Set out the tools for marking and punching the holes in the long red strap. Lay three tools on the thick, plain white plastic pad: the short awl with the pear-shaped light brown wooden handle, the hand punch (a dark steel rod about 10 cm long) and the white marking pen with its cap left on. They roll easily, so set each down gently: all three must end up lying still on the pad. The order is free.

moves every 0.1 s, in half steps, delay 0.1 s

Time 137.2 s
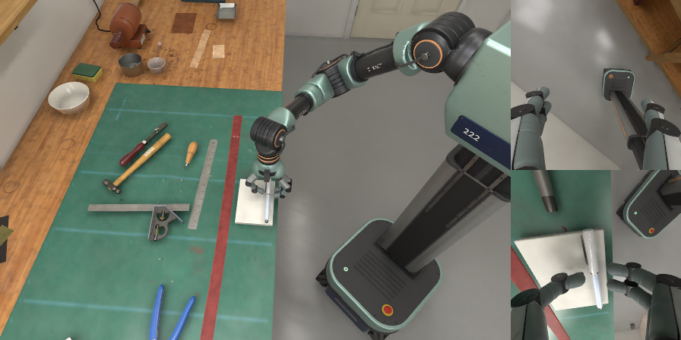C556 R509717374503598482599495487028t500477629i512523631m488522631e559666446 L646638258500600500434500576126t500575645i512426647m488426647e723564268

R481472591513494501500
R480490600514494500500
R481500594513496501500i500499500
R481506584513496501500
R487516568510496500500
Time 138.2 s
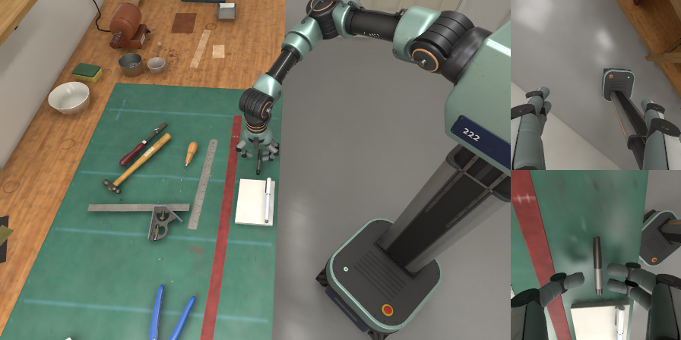C556 R501719407502600498600497493028t500477629i512522631m488522631e549632464 L645638258500600500434500575126t500575645i512426647m488426647e723564268

hold
hold
hold
R502504499502502499500
R503512498
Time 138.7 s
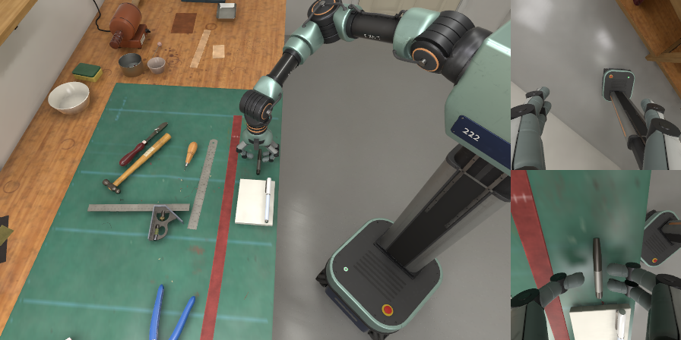C556 R501720407502600499600498493028t500477629i512522631m488522631e550634464 L645638258500600500434500575126t500575645i512426647m488426647e723564268

R505518497
R504518499
R503516498
R502510499
R503504500
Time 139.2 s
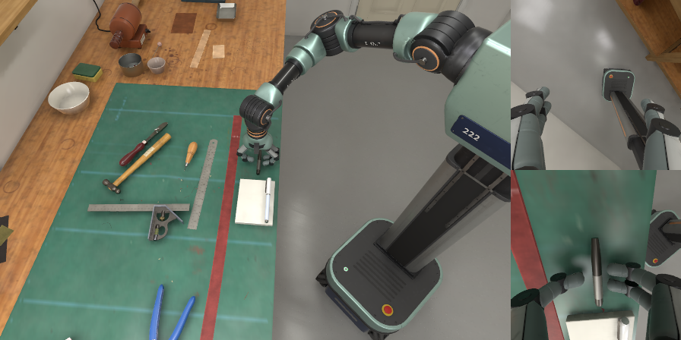C556 R502724407503600499600497492028t500477629i512522631m488522631e554644462 L646638258500600500434500576126t500575645i512426647m488426647e723564268

hold
hold
Rt500505500i500495500m500495500
hold
Ri500495500m500495500
Rt500503500i500495500m500495500
